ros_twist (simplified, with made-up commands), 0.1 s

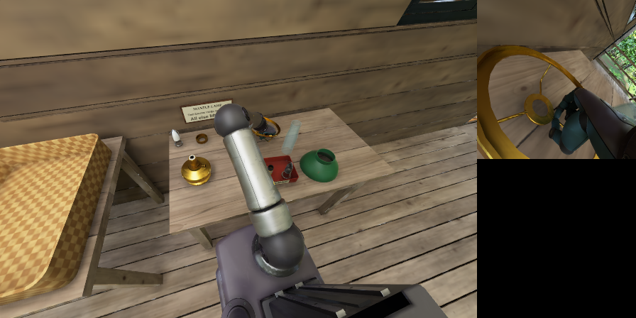R 642 -231 32, 0 0 -100, 36 -93 0, 0, tips 18 37 107, 19 51 108, 7 46 63, -10 43 55, -22 42 50. Base. Head -17 52. Camera 15 131 730, 59 -18 -79, -29 -96 0

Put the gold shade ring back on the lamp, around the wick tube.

twist: {linear: {x: -0.002, y: 0.002, z: 0.036}, angular: {x: 0.00, y: 0.00, z: 0.00}}
gripper: {position: 0.000}
thumb: {thumb_x: 0.000, thumb_y: 0.000, thumb_z: 0.000}
index: {index_x: 0.000, index_y: 0.000, index_z: 0.000}
middle: {middle_x: 0.000, middle_y: 0.000, middle_z: 0.000}
ring: {ring_x: 0.000, ring_y: 0.000, ring_z: 0.000}
little: {little_x: 0.000, little_y: 0.000, little_z: 0.000}
cmd_vel: {linear: {x: 0.000, y: 0.000}, angular: {z: 0.00}}
head: {pan: 0.00, tilt: 0.00}
